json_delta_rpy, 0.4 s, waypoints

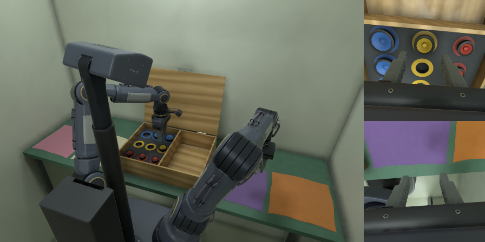R 325 -376 192, 0 1 -100, 1 -100 -1, 48. L 445 68 153, 1 0 -100, -100 0 -1, 55. Base. Camera -417 -340 846, 79 28 -54, 34 -94 0

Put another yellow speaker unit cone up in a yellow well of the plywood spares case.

{"right": {"position": {"x": -0.2, "y": -42.9, "z": 0.2}, "rotation": {"roll": -0.3, "pitch": 0.0, "yaw": 0.0}}, "left": {"position": {"x": 0.5, "y": -0.4, "z": 1.4}, "rotation": {"roll": 0.0, "pitch": 0.1, "yaw": 0.0}}}
